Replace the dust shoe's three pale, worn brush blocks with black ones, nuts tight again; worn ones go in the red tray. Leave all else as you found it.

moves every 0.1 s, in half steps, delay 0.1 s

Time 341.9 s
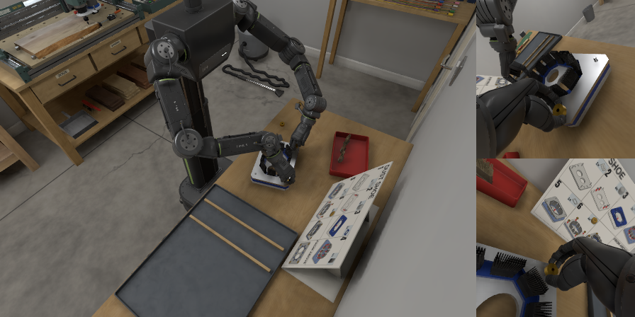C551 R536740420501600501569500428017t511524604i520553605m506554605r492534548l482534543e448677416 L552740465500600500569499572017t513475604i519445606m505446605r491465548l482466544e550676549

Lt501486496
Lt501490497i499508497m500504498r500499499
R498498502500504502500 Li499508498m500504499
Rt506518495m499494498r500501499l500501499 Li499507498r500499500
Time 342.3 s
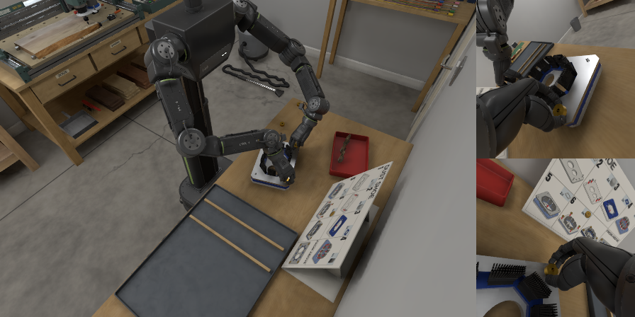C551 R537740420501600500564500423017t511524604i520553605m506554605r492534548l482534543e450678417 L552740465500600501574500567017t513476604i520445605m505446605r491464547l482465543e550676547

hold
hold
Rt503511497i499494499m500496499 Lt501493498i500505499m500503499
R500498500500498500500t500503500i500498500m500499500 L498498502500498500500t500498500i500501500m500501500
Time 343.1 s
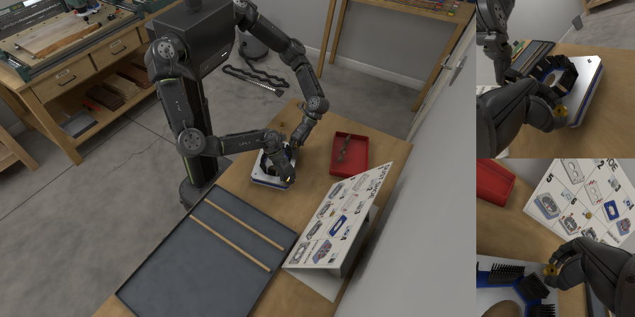C551 R537738420500600500568500427021t512522605i521556606m505556605r492535547l482535543e449677416 L552738465500600501570499571022t513478604i520443606m505444605r492464547l482465543e551675548

R498476502500420500500t500497500i500504500m500503500e471454457 L498476502500420498500t500502500m500497500r500501501l500500501
R496480502500388500500t500497500r500500503l500499503e471436447 L498480502500388500500t500502500r500502503l500501502
R496486502502370500500i499502500m500502500r500499503 L496484502498370500500r500501504l501502503
R496488502502366498500r500499506l501498505 L494486500496366500500m500499500r500501503l501501504e469542553
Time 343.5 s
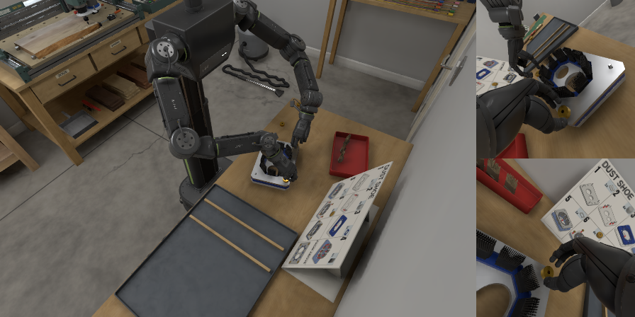C551 R537736421498600500595502468028t512519605i520559606m505559605r492535549l481534545e445669409 L552736466501600503528497596027t513480604i520441606m505441605r492465550l482466545e551676558

R496490500502372498500r500500504l500499502 L494490498494372500500t500501500r500502503
R500492494502380496500r500500502l500500501 L496494498494378498500r500502503l500500502
R502494492502386496500r500500502l500500501 L500498498496382496500
R506498494502380496500t501500500 L502502500496376496500l500500501
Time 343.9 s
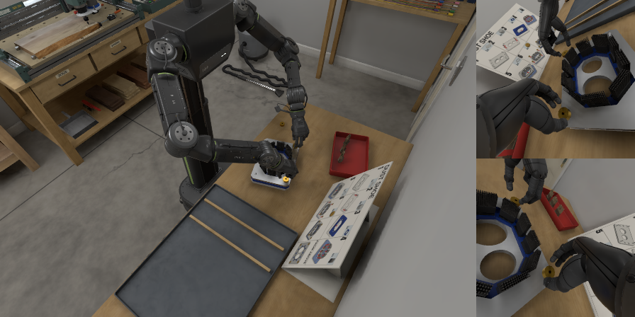C551 R536735420498600499594503533028t512519605i520560605m505560605r492534553l482533547e448660405 L551735466499600502464498593028t512481604i520441606m505440605r492467553l482467548e543685562

R504504500504366496500 L502508500498362496500r500499501l500500501
R502512506506380494500r500500501l500500501 L500516502498378496500l500500501
R502518510506418494500l500500501 L498522504500416498500r500499501l500500501
R500520510l500500501 L498524504l500500501
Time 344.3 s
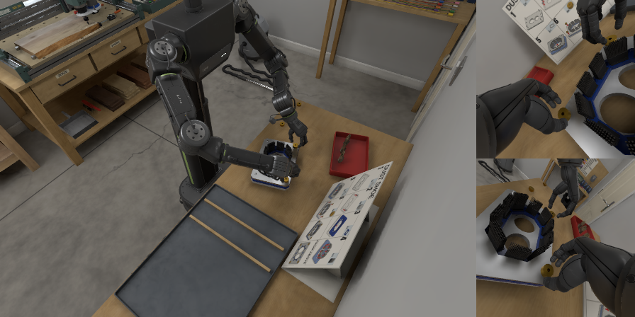C551 R537737420500600500558500582028t513519605i520560605m505560605r492534555l482533549e458665411 L552737465500600500416500554028t512481604i520441606m505440605r492467554l482467549e531695555

R498518506t500502500i500499500m501499500l501500501 L498522504i500502500m500501500r500500501
R498512504t500506500i500495500m501495500 L498516504t500495500i500506500m500505500
Rt500506500i500495500m500495500 L498508502500498498500i500506500
R498502502t500506500i500495500m500495500 Lt500495500i500507500m500505500e504496496
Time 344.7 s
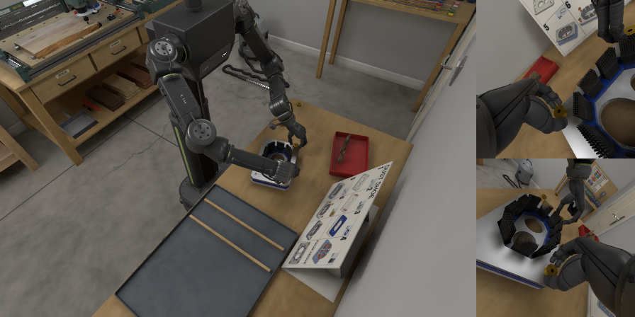C551 R537740420500600501552499585021t513522605i520556605m506556605r492534555l482533550e461667414 L552740465500600500412500548021t513478605i520445606m505444605r492467555l482467550e529696553

Rt500500499i500494500m500495500 Lt500501500i500502500m500505500
R498500502500508500500i500494500m500499500 L498502502500508500500t500498499i500503499m500501499
R500500502500522500500t500507498i500498499m500498499 L498502502500522500500t501491498i499505498m500503498r500499499
R498500500500546500500t501515497i499497498m500496498r500500499l500500499 L498500502500546500500t502485496i499508497m500505497r500500497l500500498
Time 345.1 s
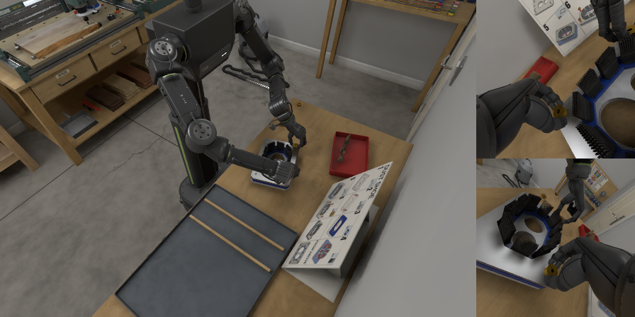C551 R537740420500600500555500583019t513521604i520552606m506554606r492534555l482533550e460667413 L552740465500600500414500551019t513477604i520447606m505446605r492466555l482467550e530695554

R498500500500570500500t502520495i499495498m499493497r500500497l500500498e451486469 L498500502500570500500t502483495i498509497m500507497l501500498
R500500502500588500500t502517495i499494498 L500500502500590500500t501484495r500500498
R500500502500600500500t502517495i499493498m499491497l501500498 L500500502500600502500i498509497r500500498l501499498
R500500504500602500500t501518494i498491497m500491496r500500498l501500498e464476475 L500498504500604502500r500500498
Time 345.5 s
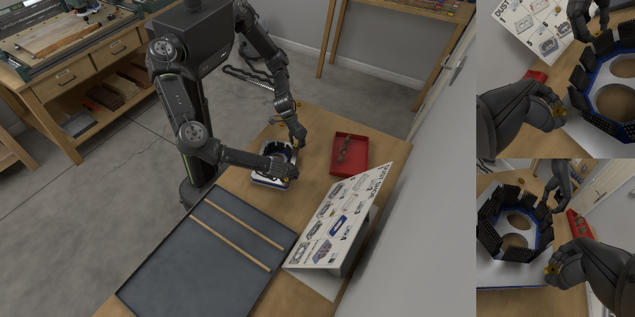C551 R537740420499600499584502554017t513525604i521553605m505554605r492534552l482533547e452663408 L552740465501600501441500581017t513476604i520447605m506446605r492466552l483467547e538690560

R500500506502602498500r500500498 L500498504500604502500r500500498l500500498
R500500506502602496500m500492497r500500498l500500498 L502498502500602502500
R500498504502604496500r500500498l500500498 L502498502498602502500r500500498l500500498
R502498504500606496500 L502498502498604502500
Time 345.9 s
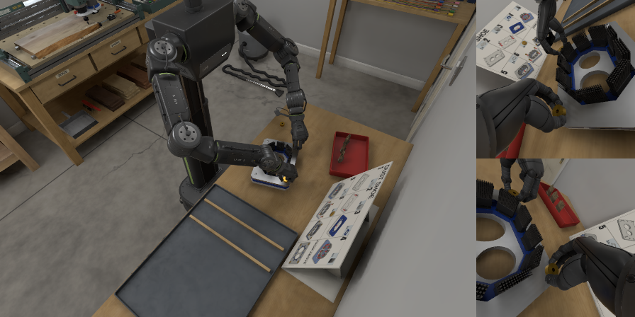C551 R536740420498600500600502504016t511525604i520553605m504554605r492534550l483533545e447664407 L552740465501600502493498600017t512476604i520447605m506446604r492466550l482466545e547680561

R502498502498608496500t505517495r500501498l500501499 L504498504498604502500
R502498500498610496500 L504498502498606502500m499507498r500499499l500499499
R502498500498610498500e525556546 L502498502498606502500
R502498500498598498500e537538539 L502498502498596502500
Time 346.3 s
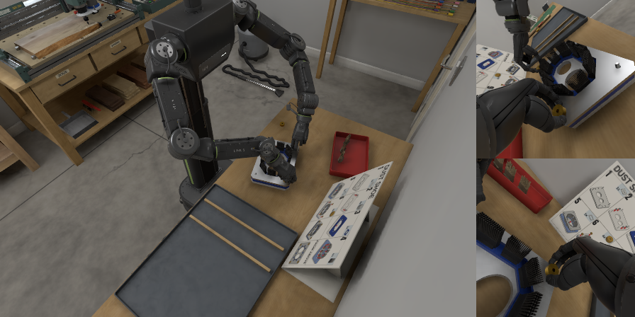C551 R537740420500600501586501450016t511525604i520553605m504554605r492535548l482534544e446674412 L552740466501600501546498589017t514476604i520447605m505446605r492466548l482465544e552674554

R502498502498576500500r499501499l500501499 L502498502498574502500t500485496r499499499l500499499
R502498502498550500500 L502498502498550502500
R500498502498528500500
hold
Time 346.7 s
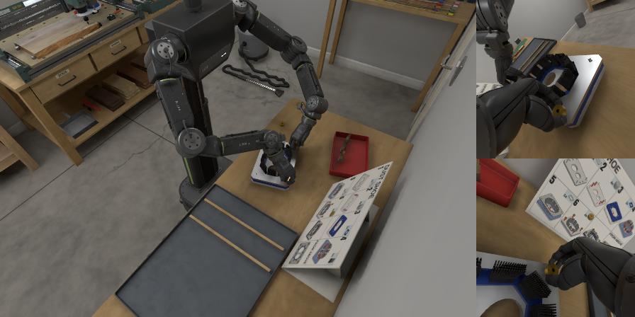C551 R537740420501600501565500424016t511524604i520553605m504554605r491536547l482535543e450677416 L552740466500600500573500569017t514475604i520447605m505446605r491465547l482464543e552674548

L498498500
Lt499485495r500499499
Rt506518494m501491496
hold
Rt503509498i499496499m500495498 Lt499492498i500505499m500504499
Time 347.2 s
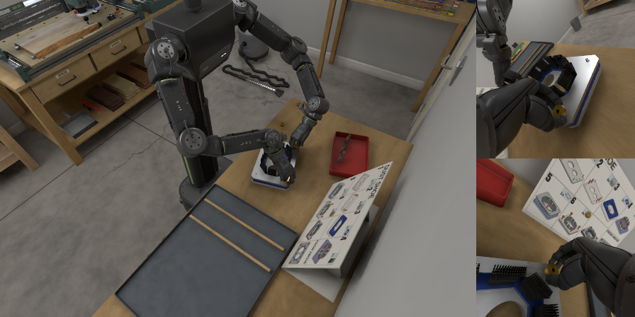C551 R537740420501600500564500423016t512525604i520553605m505554605r491536547l482535543e451677417 L552740466500600500574500567017t514476604i520447605m505446605r491464547l482464543e552674547

Rt499500500i500499500m499500500 Lt500499500i500499500m500500501
R500496502500496502500t499499500i500501500m499501500 L500496502500496500500t500501500m500499500
R498490502500492502500t500499500i500502500m500501500 L500490502500492500500t500501500i499498500m500498500
R498482500500482502500t501498500i500502500m500502500 L498482502500482500500t500502500i500498500m500498500
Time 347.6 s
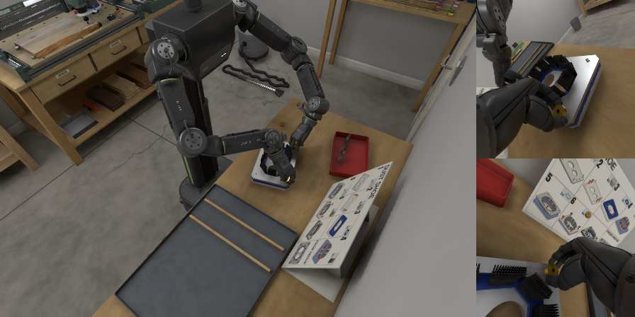C551 R537740420501600500564500423020t511523605i520554605m504556606r491536547l482535543e451677416 L552740466500600500573500568020t514478605i520445606m505445605r491464547l482464543e552673547

R498476500500468500500t501498500i500503500m500502500 L498474502500468500500t500502500i500498500m500497500
R498474500500440500500t501496500i500504500m500503500r500500501l500500502 L498474502500440498500t500503500i500497500
R496478500500406500500t501497500r500497503l500499503e467448455 L498478502500406498500i500497500r500501503l500502502
R494482502500380500500m501501499r500498505l500498505e473432449 L496484502500380500500t499501500m500499500l500501502
